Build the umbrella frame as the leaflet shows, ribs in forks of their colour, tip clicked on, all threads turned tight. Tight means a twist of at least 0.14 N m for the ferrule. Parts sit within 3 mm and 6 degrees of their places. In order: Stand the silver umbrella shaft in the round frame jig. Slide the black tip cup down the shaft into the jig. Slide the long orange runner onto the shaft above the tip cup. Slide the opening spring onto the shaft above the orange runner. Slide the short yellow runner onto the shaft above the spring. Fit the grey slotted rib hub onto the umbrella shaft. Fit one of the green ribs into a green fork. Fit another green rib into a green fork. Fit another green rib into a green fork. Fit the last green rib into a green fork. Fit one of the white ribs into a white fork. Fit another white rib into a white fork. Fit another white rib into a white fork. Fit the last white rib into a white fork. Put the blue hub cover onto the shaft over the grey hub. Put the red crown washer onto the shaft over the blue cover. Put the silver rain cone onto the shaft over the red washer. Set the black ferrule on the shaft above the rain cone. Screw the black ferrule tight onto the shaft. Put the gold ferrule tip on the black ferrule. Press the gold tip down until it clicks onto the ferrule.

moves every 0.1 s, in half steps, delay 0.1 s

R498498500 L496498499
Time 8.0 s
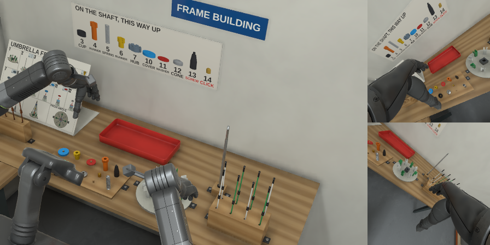C536 R507738480500600500542500591096t515488623i521606624m504606625r487607622l472604602e515720387 L434722572500600500458500409096t515512623i521394624m504394625r487393622l472396602e358716539

R497494497 L497494497
R495484495e498486498 L495482495e507498504
R495470495502500498500e497468493 L495468493502500498500e509492504
R495460495e494452489 L495458493e508480500
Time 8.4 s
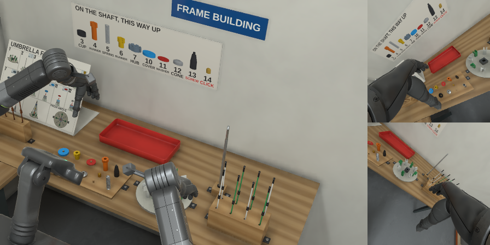C536 R506736480500600500542500591096t515488623i521606624m504606625r487607622l472604602e515719386 L434719572500600500458500409096t515512623i521394624m504394625r487393622l472396602e359716539

R495456495e494442491 L495456495e509472496
R497450497e491434492 L497450497e512466490
R498442500e490432492 L496442499e515460487
R498448500e490436492 L498448500e513462488
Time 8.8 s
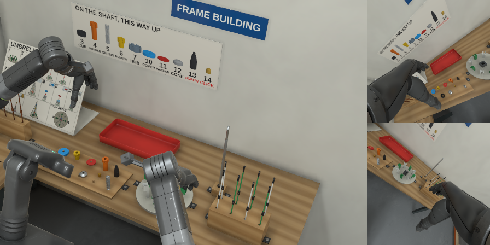C536 R506726479500600501542499591096t515488623i521606624m504606625r487607622l472604602e513707384 L433708570500600501458501409096t515512623i521394624m504394625r487393622l472396602e360709537

R498456500502500498500e492442490 L498456500e506464489
R498458500e494442491 L498460500e504464489
R497458497500500500500e493440492 L496458499502500498500e503462486
R496456499e493440496 L498456500e505462487
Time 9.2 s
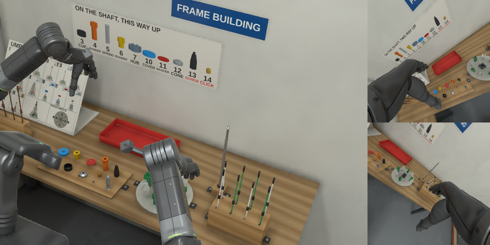C536 R506717479501600502542498591096t515488623i521606624m504606625r487607622l472604602e511694382 L433700570500600501458501409096t515512623i521394624m504394625r487393622l472396602e362700534

R498458500e493442496 L498458500e507462485
R498456500e493444496 L498460500e507462485
R498458500e495446497 L498460500e507462485
R498460502e495446497 L496462501500500500500e507462487
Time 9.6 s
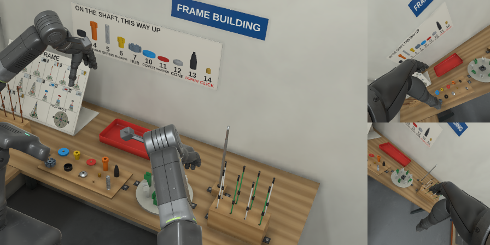C536 R506707479500600501542499591096t515488623i521606624m504606625r487607622l472604602e509681381 L434690570501600501458502409096t515512623i521394624m504394625r487393622l472396602e363692531

R498458502e495446497 L496460501e507462485
R498460500e495448497 L498460500e509462486
R498460500e495448497 L500460500500500500500e509462486
R498458500e496448499 L498460502e509462486
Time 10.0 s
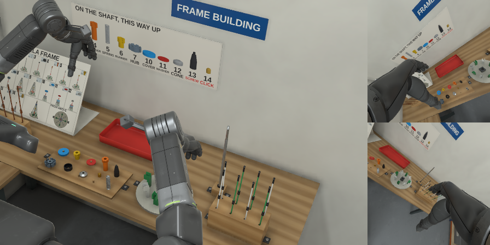C536 R506700479500600501542499591096t515488623i521606624m504606625r487607622l472604602e508670380 L434682571501600501458501409096t515512623i521394624m504394625r487393622l472396602e365684528

R498456500e496448501 L498458502e509462486
R498458502500500500500e496448501 L498460502e509462488
R498458502e496448501 L498458502e511462486
R498458502e496450501 L498460502e511462486
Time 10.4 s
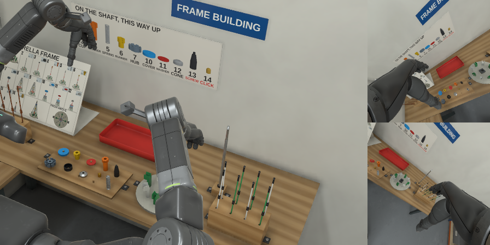C536 R506690479500600501542499591096t515488623i521606624m504606625r487607622l472604602e507658380 L434673571500600501458501409096t515512623i521394624m504394625r487393622l472396602e367675525

R496458501500500500500e498452502 L498462500498500500500e511464488
R496460501e500452502 L496464501e510466490
R498466500e500454500 L496468501e508470493
R498476500498500500500e500464500 L498476502e507478495
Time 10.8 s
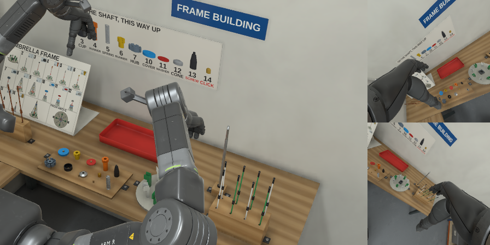C536 R506682480500600501542499591096t515488623i521606624m504606625r487607622l472604602e506647380 L434665572500600500458500409096t515512623i521394624m504394625r487393622l472396602e369668523

R498486502e502480502 L498486502e508490500
L498496502e512502501
Le506502501
L496496499500500500500
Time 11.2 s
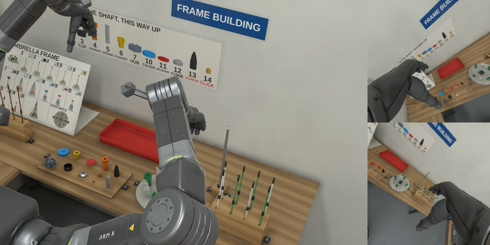C536 R507680480500600500542500591096t515488623i521606624m504606625r487607622l472604602e506642380 L434663572500600500458500409096t515512623i521394624m504394625r487393622l472396602e371665522

hold
hold
B501499500
B504494500
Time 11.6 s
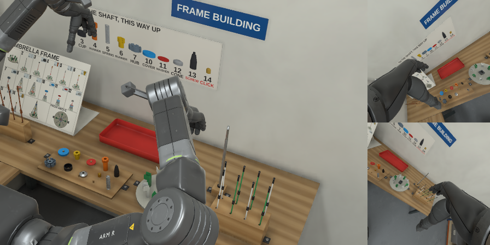C536 R507680480500600500542500591096t515488623i521606624m504606625r487607622l472604602e506642380 L434663572500600500458500409096t515512623i521394624m504394625r487393622l472396602e371665522

B511484499
L504498499 B519474499
L514500501500500502500 B525464498
B530457498
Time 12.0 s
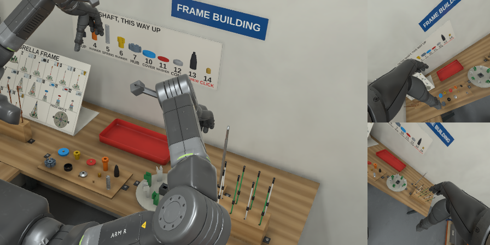C536 R515679481501600500542500591096t515488623i521606624m504606625r487607622l472604602e514642381 L442663573501600500458500409096t515512623i521394624m504394625r487393622l472396602e378665524

B534451497
B537448497
B537448498
B535450498
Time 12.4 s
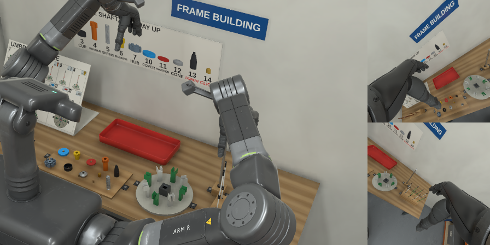C536 R539680484500600500543500590096t515488623i521606624m504606625r487607622l472604602e538642385 L468663577500600500457500410096t515512623i521394624m504394625r487393622l472396602e404665528

B532454498
L491496496 B528460498
B522468498
B515478499
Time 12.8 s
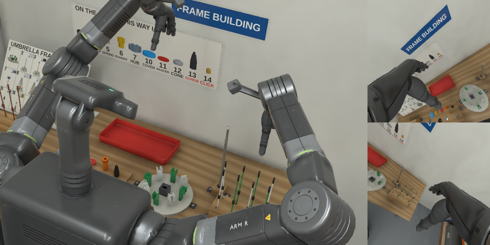C536 R567680488500600500543500590096t515488623i521606624m504606625r487607622l472604602e562642388 L496663582500600500457500410096t515512623i521394624m504394625r487393622l472396602e428665532

B508488499
R490494498
hold
hold
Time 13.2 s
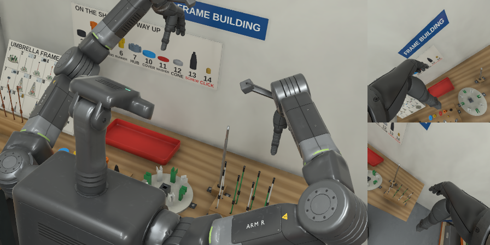C536 R571680489500600500543500590096t515488623i521606624m504606625r487607622l472604602e569642389 L501663582500600500456500410096t515512623i521394624m504394625r487393622l472396602e436665534

hold
hold
hold
hold
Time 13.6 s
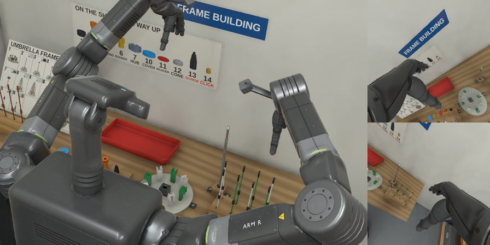C536 R572680489500600500544500590096t515488623i521606624m504606625r487607622l472604602e569642389 L501663582500600500456500410096t515512623i521394624m504394625r487393622l472396602e436665533

hold
hold
R496498499 L496498499m500501500
Li498500500m500515500r500508501l500501501
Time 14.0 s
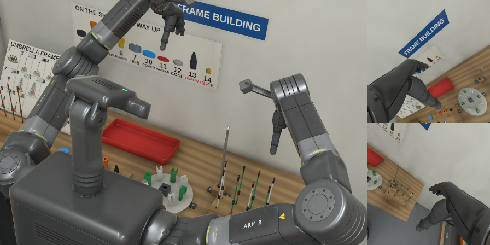C536 R571680489500600500544500590096t515488623i521606624m504606625r487607622l472604602e569642389 L501663582500600500456500410096t515512623i521394624m504394625r487393622l472396602e436665533

Li496500500m500547485r500538496l502520507
Li495500500m501555465r502563471l505552498
Lm502541453r502553450l507562471
Li498500500m502517465r502525452l505540452
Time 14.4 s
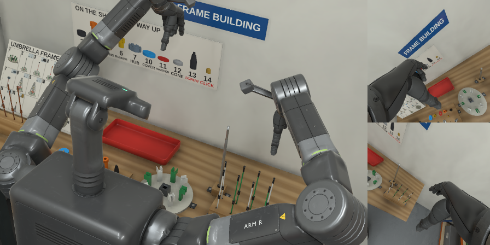C536 R572680489500600500544500590096t515488623i521606624m504606625r487607622l472604602e569642389 L501663582500600500456500410076t515512623i517395624m505447600r488448605l475436607e437665533

Lr501504474l502513464
Ll500500483
Lr500500498
R498496498 Lm500500499r500500498l500499497
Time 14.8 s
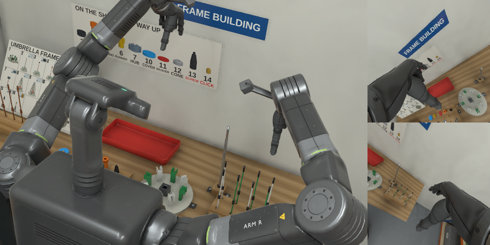C536 R572680489500600500544500590096t515488623i521606624m504606625r487607622l472604602e569642389 L501663582500600500456500410072t515512623i515395624m506457575r490460568l478462562e437665533

R505494495502502500500
R514492491505504503500
R527492487507508504500
R541490482509512504500 Ll501500500
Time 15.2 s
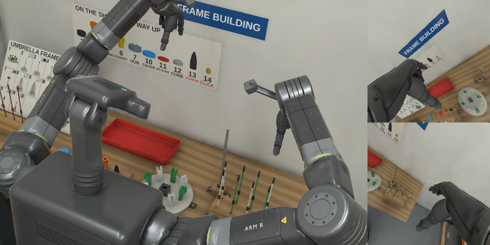C536 R574679488498600502545499589096t515488623i521606624m504606625r487607622l472604602e570644388 L501663582500600500456500410072t515512623i515394624m506457574r490460566l478461560e437665533

R552492476513514507500
R560494470516516512500
R568502468518518512500
R572510468517518514500
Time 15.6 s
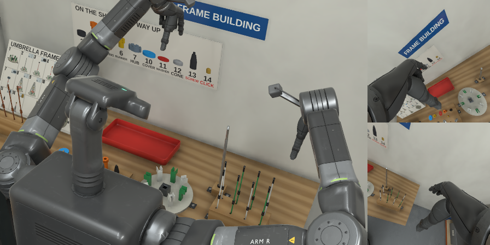C536 R585678484493599511554494584096t515488623i521606624m504606625r487607622l472604602e574652381 L501663582500600500456500410072t515512623i515394624m506457574r490460566l479461560e437665533

R571520472517518516500
R570530478517518518500
R566544488516516522500
R559554500516512522500
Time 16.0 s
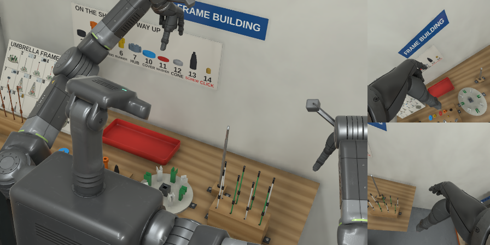C536 R600683478484595526566491575096t515488623i521606624m504606625r487607622l472604602e581670376 L501663582500600500456500410072t515512623i515394624m506457574r490460566l479461560e437665533

R548564516515510524500
R534568534511506523500e531608537
R517570553510502521500e527600555
R501570572508498520500e523592572
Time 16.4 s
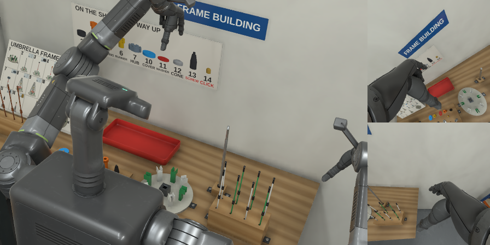C536 R612698483468586539572496569096t515488623i521606624m504606625r487607622l472604602e588693381 L501663582500600500456500410072t515512623i515394624m506457574r490460566l479461560e436665534

R481562590504494517500e520582588
R466548601503490513500e514566599
R450538608502488511500e507554602
R435528611501486506500e502540607
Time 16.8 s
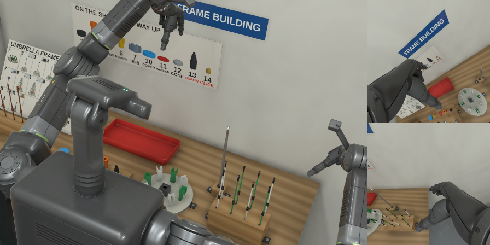C536 R607711504455580539568503573096t515488623i521606624m504606625r487607622l472604602e592711399 L501663582500600500456500410072t515512623i515394624m506457574r490460566l479461560e436665533

R425516611500484502500e495528607 L497498497
R421504604500484500500e490514604
R416496597501484496500e485504597
R416490586499486494500e483496590
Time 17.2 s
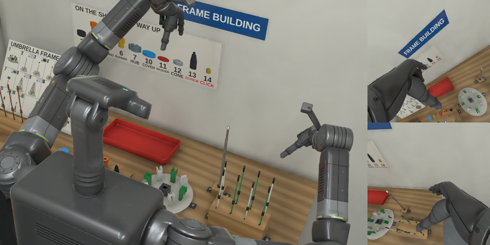C536 R593714525449579534560505580096t515488623i521606624m504606625r487607622l472604602e591717422 L501663582500600500456500410072t515512623i515394624m506457574r490460566l479461560e436665534

R418486577500486492500e482490584
R425484564500488492500e481490572
R436484552500490492500e481486559
R444484541500492492500e483486550
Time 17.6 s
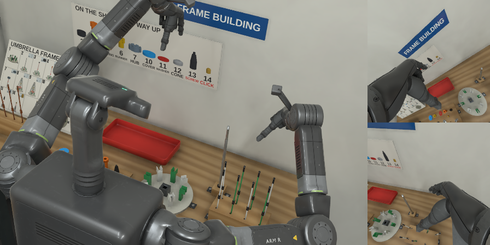C536 R575712543451583527551502586096t515488623i521606624m504606625r487607622l472604602e587715440 L501663582500600500456500410072t515512623i515394624m506457574r490460566l479461560e436665534

R457486528499494494500e489486534
R472490516501496496500e491492523
R486492507
hold
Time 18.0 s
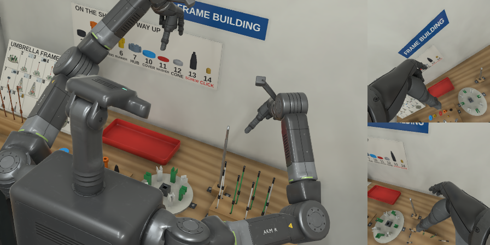C536 R567710549453585525547500588096t515488623i521606624m504606625r487607622l472604602e584712448 L501663582500600500456500410072t515512623i515394624m506457574r490460566l479461560e436665533

hold
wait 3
R496496499
R495496497
hold
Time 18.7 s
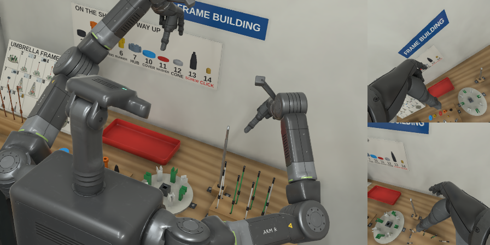C536 R567710549453585525547500588096t515488623i521606624m504606625r487607622l472604602e584712448 L501663582500600500456500410072t515512623i515394624m506457574r490460566l479461560e436665534

hold
R498496500
hold
Rm500499500
Ri498500500m500488501r500494501l500499500
Ri496500500m500457488r500467498l502482507
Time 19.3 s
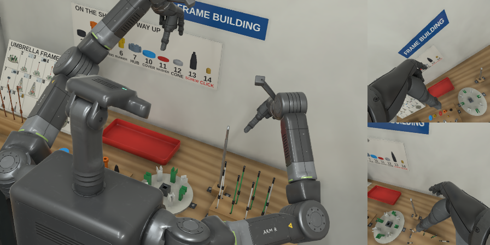C536 R567710548453585525547500588096t515488623i521606624m504605625r487607622l472604602e584712448 L501663582500600500456500410072t515512623i515394624m506457574r490460566l479461560e436665534

Ri495500500m501442464r502439474l505451500
Rm502457455r502446453l507438474
Ri498500500m502481466r504471452l505457454
Rm501496486r502495472l503486462
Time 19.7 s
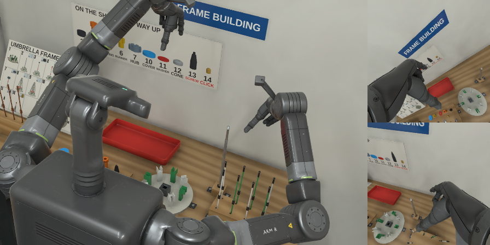C536 R567710548453585525547500588072t515488623i516604624m505546586r490542586l477543591e584712448 L501663582500600500456500410072t515512623i515394624m506457574r490460566l479461560e436665534

Rm501498493r500499489l501500481
Rm500500495r500500495l501501493
R496502501t500505501i500495501 L490502498500500498500
R495514505502500502500t500510502i500490502 L481510494499500496500e470512514
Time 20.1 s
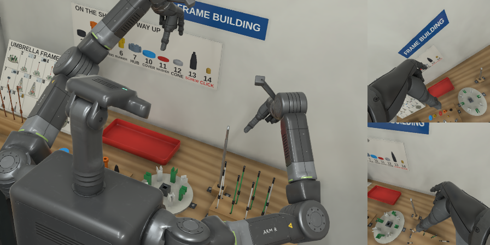C536 R567710548453585525547500588072t515488623i515605624m506544575r490540567l479539561e584712448 L501663582500600500456500410072t515512623i515394624m506457574r490460566l479461560e436665534

R491534514503498505500t500512501i500488501 L465522491496498491500e446526525
R487556524504498509500t500513500i500487500 L446538486493496484500
R483574531506498511500t500510500i500489500 L428550483490496479500
R482586535507498514500t500511500i500488500 L418560480489496477500
